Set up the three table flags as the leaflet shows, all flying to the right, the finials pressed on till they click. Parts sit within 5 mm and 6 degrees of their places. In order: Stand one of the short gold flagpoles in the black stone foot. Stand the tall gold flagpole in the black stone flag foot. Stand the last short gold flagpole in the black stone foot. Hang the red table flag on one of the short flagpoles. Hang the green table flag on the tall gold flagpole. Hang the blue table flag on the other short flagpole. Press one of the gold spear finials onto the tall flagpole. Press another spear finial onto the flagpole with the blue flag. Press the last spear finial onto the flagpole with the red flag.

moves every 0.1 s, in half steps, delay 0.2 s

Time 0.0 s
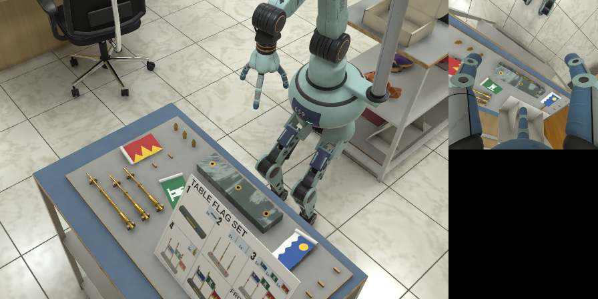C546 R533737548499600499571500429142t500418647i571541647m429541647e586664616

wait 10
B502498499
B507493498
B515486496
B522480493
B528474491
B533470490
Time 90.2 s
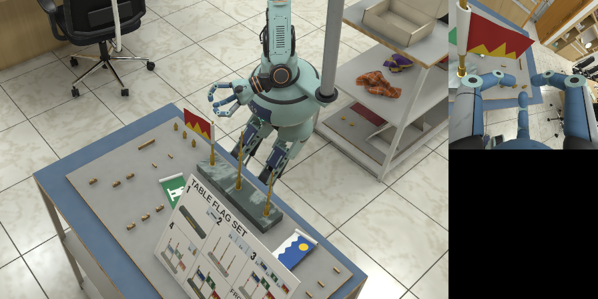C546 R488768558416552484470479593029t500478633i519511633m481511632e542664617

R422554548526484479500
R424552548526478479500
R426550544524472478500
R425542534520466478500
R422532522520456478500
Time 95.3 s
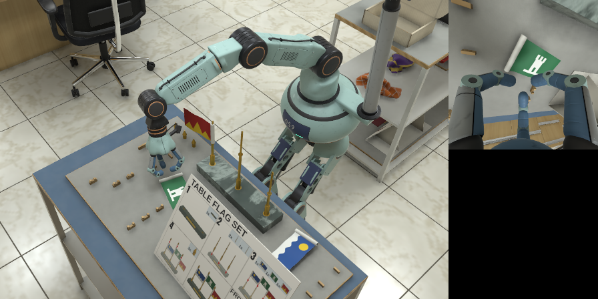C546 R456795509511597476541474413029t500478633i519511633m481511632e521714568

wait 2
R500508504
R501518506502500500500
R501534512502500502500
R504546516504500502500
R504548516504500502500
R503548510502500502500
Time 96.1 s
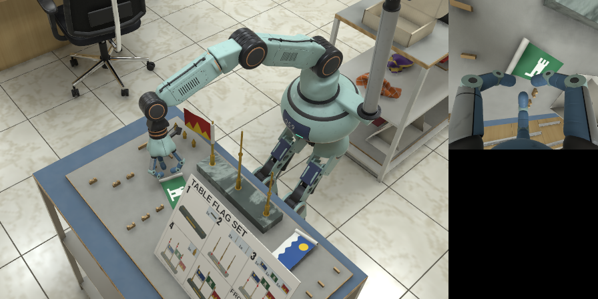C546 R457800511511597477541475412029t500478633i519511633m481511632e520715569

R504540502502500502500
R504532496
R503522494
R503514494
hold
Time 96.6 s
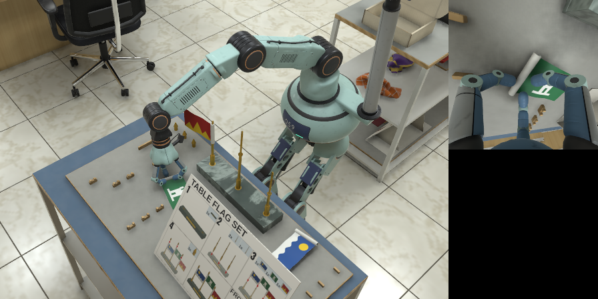C546 R457811512510597480541478412028t500478633i519511632m481511632e519718567

hold
Rm499501502
Rt500505500i497498501m503499502
hold
Rt500499500i497498501
Rt500499499i497498501m503498501
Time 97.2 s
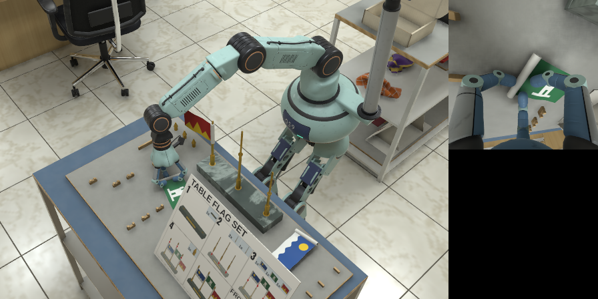C546 R457811512509597479541478412023t500480633i516510631m484510631e519718567

Ri497498501m503498501
hold
Ri498498502m502498502
Ri498498502m502498502
Ri498498502m502498502
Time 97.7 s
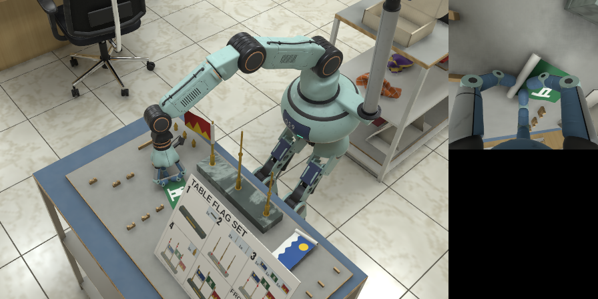C546 R458811511509597479541477412016t500478632i511507631m489507631e520718567

Ri498498502m502498502
Ri498498502m502498502
Ri498498502m502498502
Ri498499502m502499502
Ri497498502m503498502
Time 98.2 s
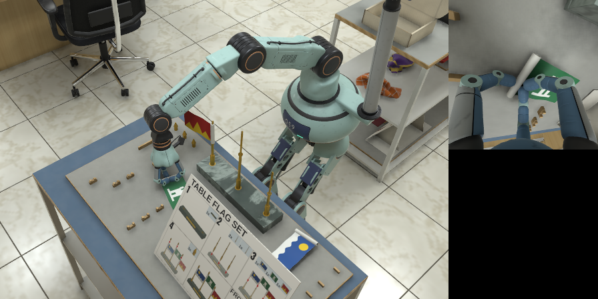C546 R458811511509597479541478412010t500478633i507504631m493504631e520718567

hold
Ri496498501m503498501
Rt500504499i499500499m501500499
Rt500505499i497499498m503499498
hold
R502508500
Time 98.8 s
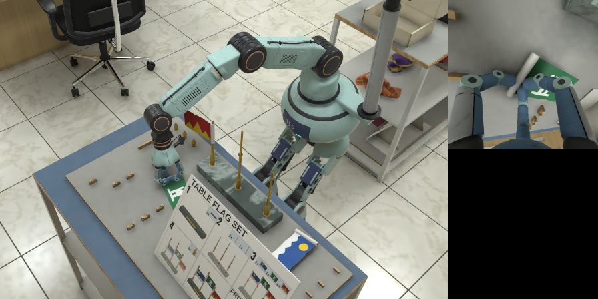C546 R458811511509597480541478412009t500479632i507504632m493503632e520718567

R502504500
R502500498
R502496498
hold
R500498500
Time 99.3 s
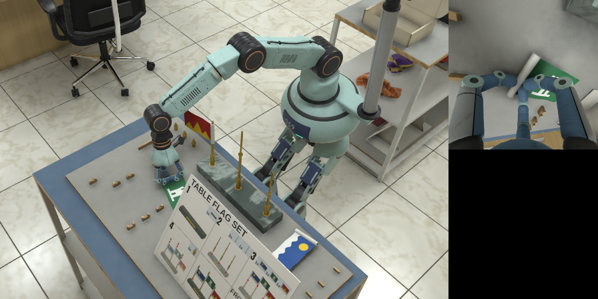C546 R458811511509597480541478412008t500480633i507504632m493504632e520717567

hold
hold
R500496500t500504498i495497496m505497496
R500488500t500506497i492495494m508495494
R500472498500502500500t500507496i492495493m509495493
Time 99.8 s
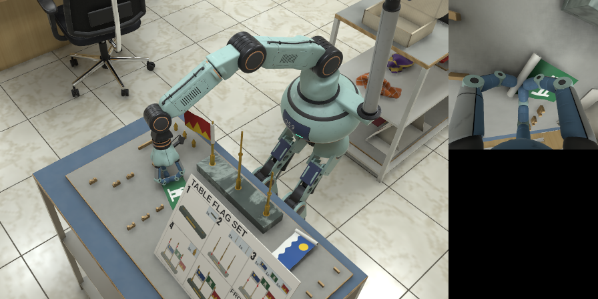C546 R458810511510597480541478412008t500481633i507504632m493504632e520717567

R499458492496508502500t500508496i491494493m510494493
R503440474488528505500
R508424455481550508500
R511416449475564509500m510494492
R513412452471570507500
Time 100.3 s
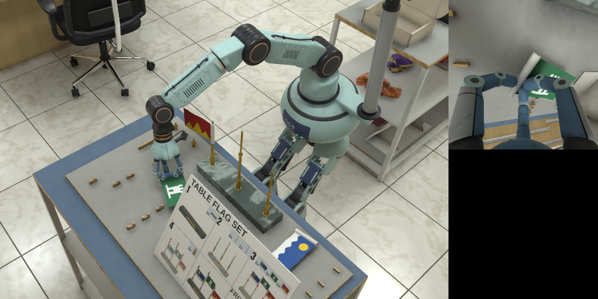C546 R458797506501596471523471407008t500481633i507504633m494504633e525707569

R517410464466570503500
R519410472464570502500
R520410482462570498500
R525410491457570496500
R528412503453568495500
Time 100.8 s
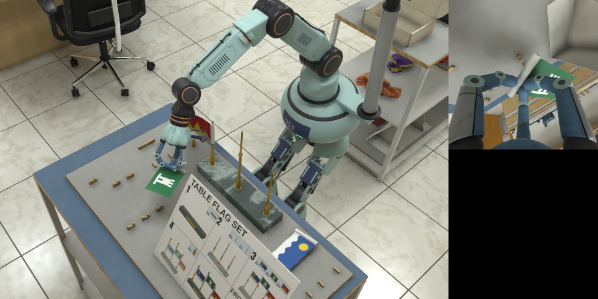C546 R462772496472582450465443425008t500481633i507504633m494504633e542685575

R533412509451566495500
R538416516449564495500
R544416520447564493500
R552416521443560496500
R562412516442556500500
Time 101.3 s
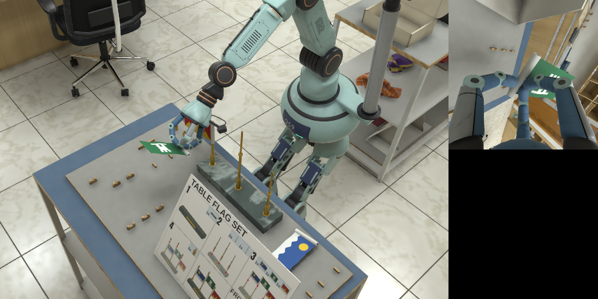C546 R473745500440556443432427500008t500481633i507504633m494504633e563669587

R572410513440550504500
R575418511438546504500
R579436502434542503500
R582456494430540501500
R589474485426538499500
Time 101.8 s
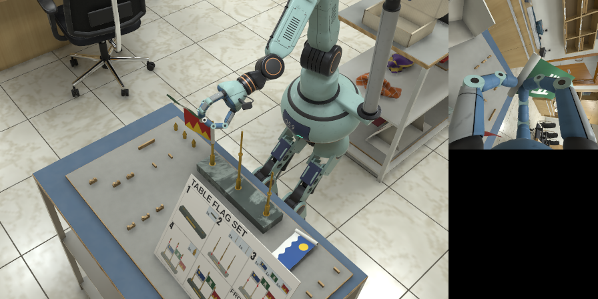C546 R491725503417527450445445562008t500481633i507504633m494504633e578663599

R595488482428532499500
R587500485438522502500
R571508491450514505500
R542514496470508505500i490494492m510493491
R514518497
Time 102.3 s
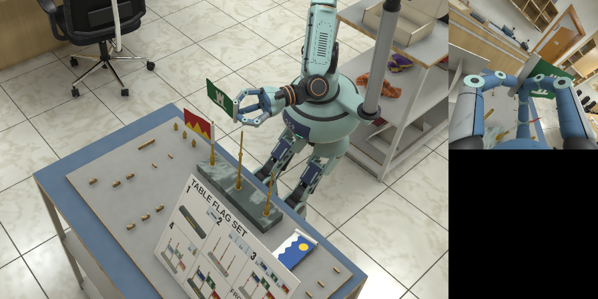C546 R515721502406501465465498594008t500481633i507504633m494504633e578665591

hold
R498504498m509494493
hold
hold
hold
hold
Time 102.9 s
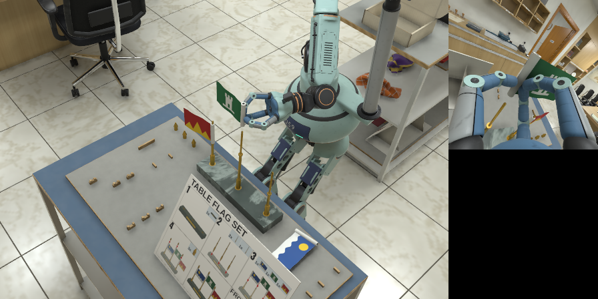C546 R515723502406499465465499594007t500481633i506504632m494504633e578666587

hold
R510514501498502500500t500507497i493495495m508495494
R518526502496504500500t500506497i494496495m507495495
R508526501t500505497m506496495
R492520501i495496496
R486516503t500505497
R488516501m505496496
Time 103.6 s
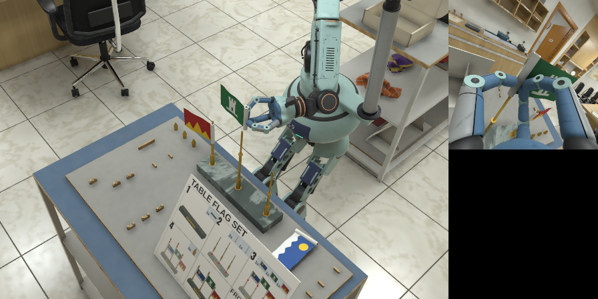C546 R517728502406499467467500594007t500481633i506504632m494504633e578667583

R494512501
R498510500
R502514500t500504498i496497497
R504520500
R504514500
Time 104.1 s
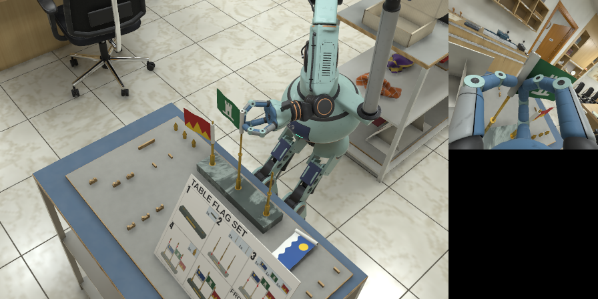C546 R515732502406499467467500594007t500481633i506504632m494504633e577668580

hold
hold
hold
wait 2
R500514500
R498532500500498498500
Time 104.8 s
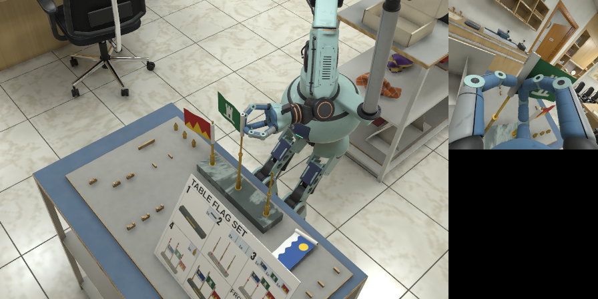C546 R516734502406499467467500594007t500481634i506504632m494504633e577669579

R498554500
R498568500498496500500
R498570500498496500500
R498562500
R500540500500498500500
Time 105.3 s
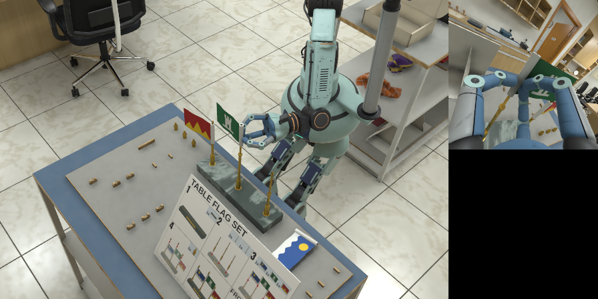C546 R515748502407499464464502593007t500481634i506504632m494504633e575674568

R500524502
R500510502
hold
Rt500505497m504497496
hold
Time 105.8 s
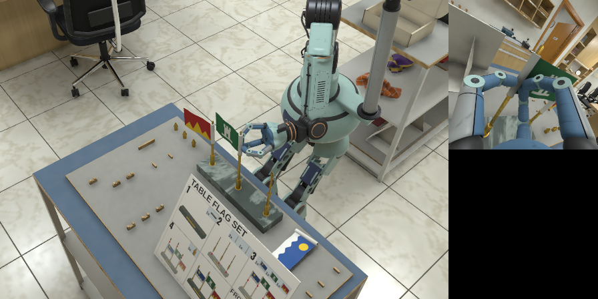C546 R515754502407499464464502593007t500481634i506504632m494504633e574678563

hold
Rt500503498i500499498m500499498
Rt500500499i508504500m493504500
Rt500497499i512506500m488506500
Ri512506501m488506501
hold
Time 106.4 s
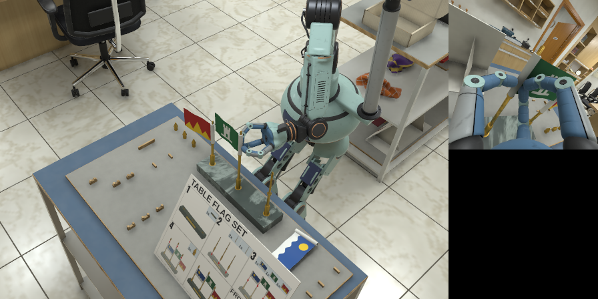C546 R515754502407499464464502593015t500480633i512507632m489507632e574677564

hold
Ri501501500m499501500
hold
hold
hold
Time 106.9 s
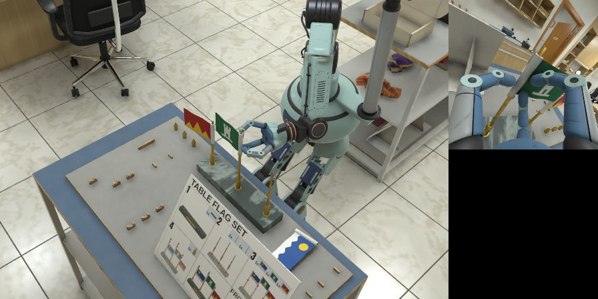C546 R515754502407499464464502593028t500478632i519511633m481511633e574677564

hold
hold
R506500501
R515498505
R531496507502498496500
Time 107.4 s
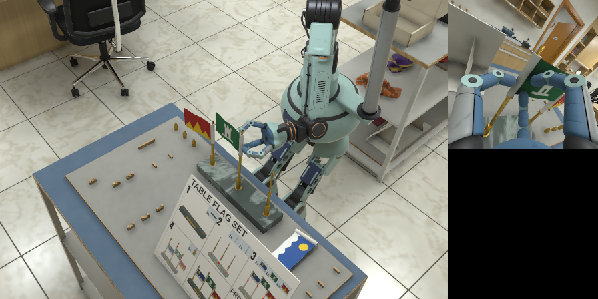C546 R516754502407499464464502593028t500478632i519511633m481511633e574677564

R547498505505492491500
R561510492514476482500
R566522475521462474500
R564530461525454471500
R559534452527450471500
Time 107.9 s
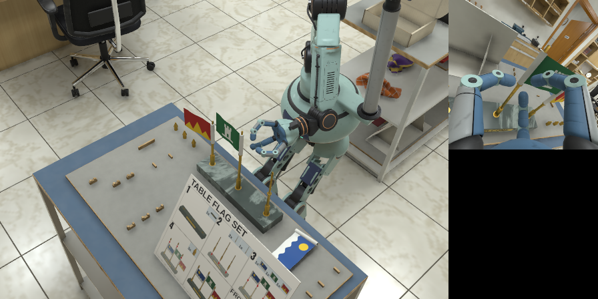C546 R531757499417517446445497584028t500478632i519511632m481511633e578671573

R555536444528448475500
R553536442530446479500
R551534443532446483500
R545532447533444487500
R547532447537442490500
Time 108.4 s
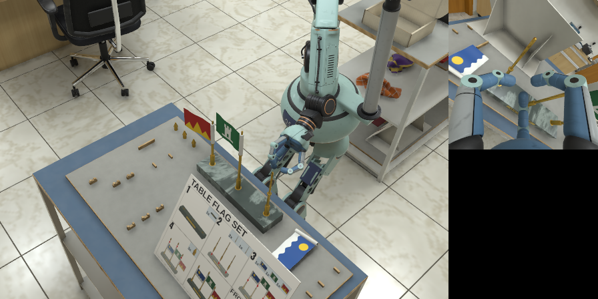C546 R547767484455548425412491547028t500478632i519511632m481511633e577667582

R547534447540444494500
R545534443542444498500
R541532444542444502500
R531532451541450508500
R524532455542456514500
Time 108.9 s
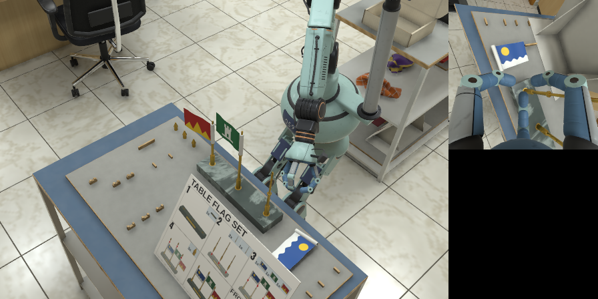C546 R560777470492576435402484493028t500478632i519511632m481511633e575671576

R522536458544456520500
R522546460551452527500
R518556462554452533500
R513560467548458535500
R510556475535470531500
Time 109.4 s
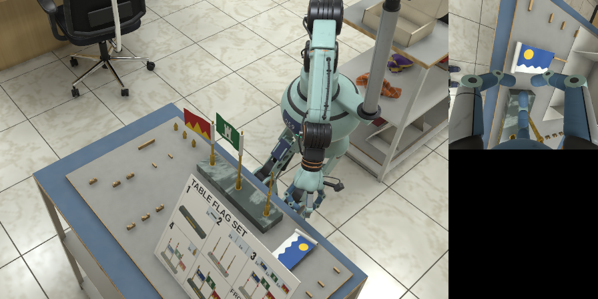C546 R565789461492594468418476448028t500478632i519511632m481511633e576684554

R503542486518484518500
R497524494505496506500
R498510500
R500504500
hold
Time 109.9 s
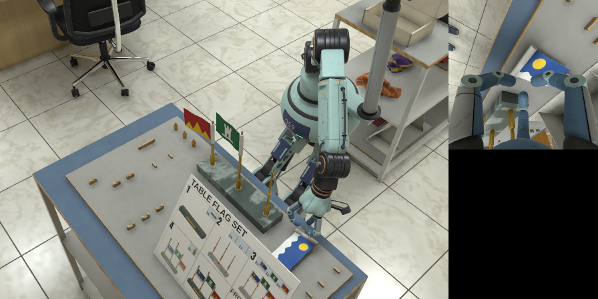C546 R566799458481597482430474433028t500478632i519511632m481511633e579694544

hold
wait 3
R505508493
R511518487502500498500
R514530482
R514536482502500498500
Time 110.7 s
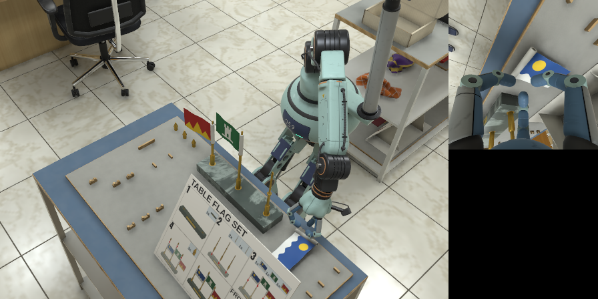C546 R567800457482597482430475433028t500478632i519511632m481511633e579696542

R507534487
R499528492
R489516491
R482508486
R480502482
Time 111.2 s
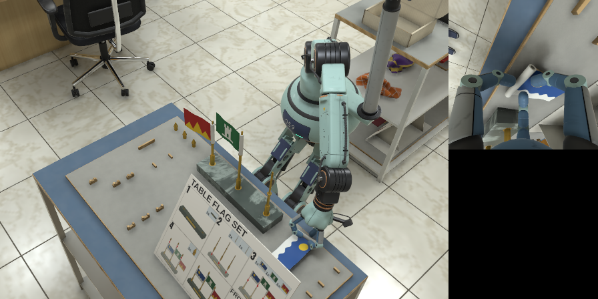C546 R568808453483597483430476433028t500478632i519511632m481511633e580702537

R482502482
R484500485
R489500489t500502500
R493500495
Rt500502499
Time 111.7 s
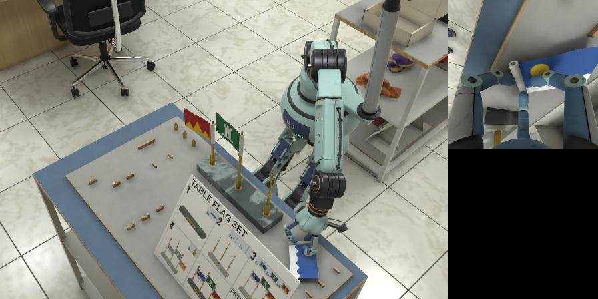C546 R564808449483597483430476433029t500477633i519511632m481511633e578706535

Ri501500501
hold
hold
hold
hold
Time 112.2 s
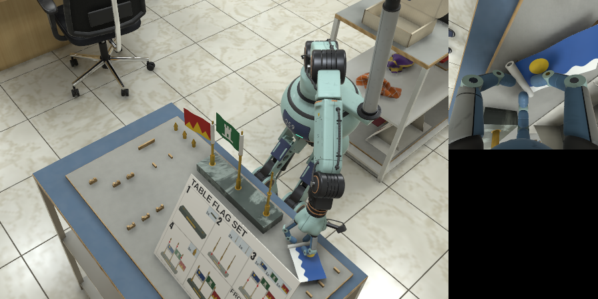C546 R564808449483597483430476433028t500478633i519511632m481511633e578706535

hold
R500498500
R500490502
R499476508
R497464512500494500500
R497464510499472494500t500499501
R497476508499448490500
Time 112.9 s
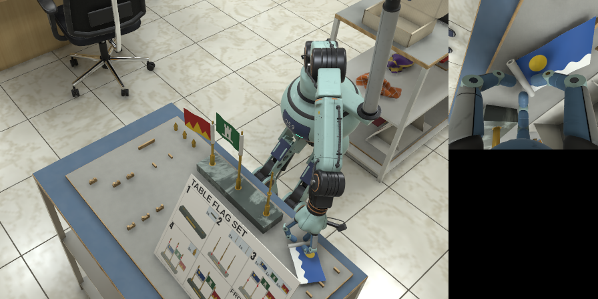C546 R564805450483597483430476433028t500479632i519511633m481511633e578702537

R496486504497438490500t500499500
R496492502493436493500
R494496501488434497500
R492494499484438500500
R490494499484444502500
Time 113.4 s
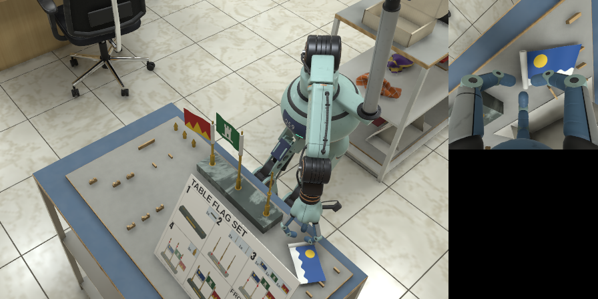C546 R563800451501596473476474407029t500478632i519511633m481511633e572697543

R486494499486452503500
R488494499488466505500
R492496501492478505500
R498498500496488502500
hold
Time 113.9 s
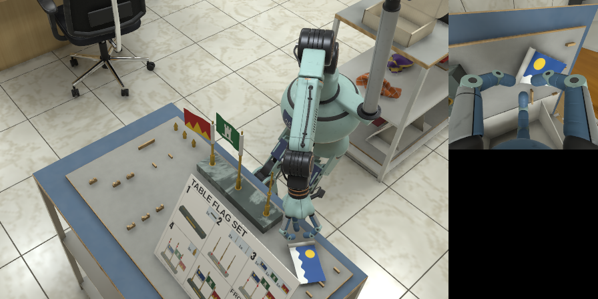C546 R560798451510593464513463408029t500478632i519511633m481511633e568695546

hold
hold
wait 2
R506506499498500502500
R512514499496500504500
R518522496497500508500
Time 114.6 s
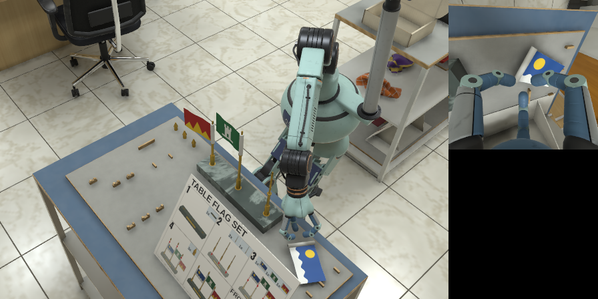C546 R561799451509592463515462409029t500478632i519511633m481511633e568695546

R520532494497498510500
R513532491
R507528489498500502500
R503518490
R501510492
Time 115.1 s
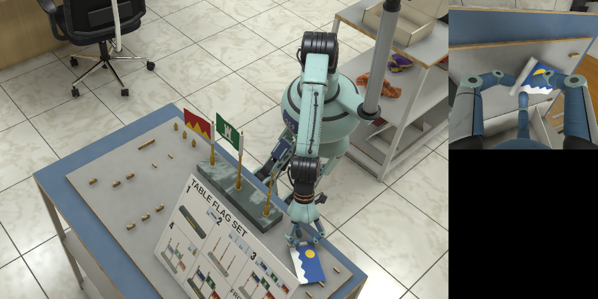C546 R564806449505592461517461410029t500478632i519511633m481511633e571698543

hold
hold
R500500500
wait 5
R500502500t500505500i495498500m504497500
R500504498
R500504498i495497500m505497500
Rt500504500i495497499m505497499
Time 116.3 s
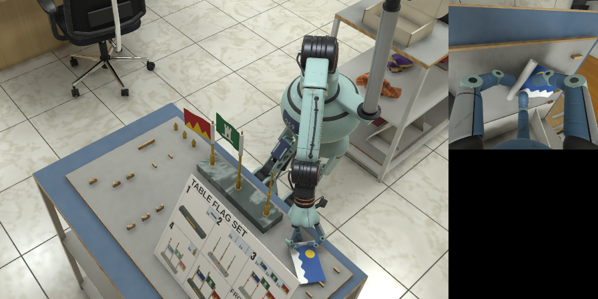C546 R564807447505592461517461410024t500480632i517510633m483510633e571699541

Ri495497500m505497500
Rt500499500i495497500m505497500
Ri501500500m505497500
Ri501500499m505497499
Rm505497499
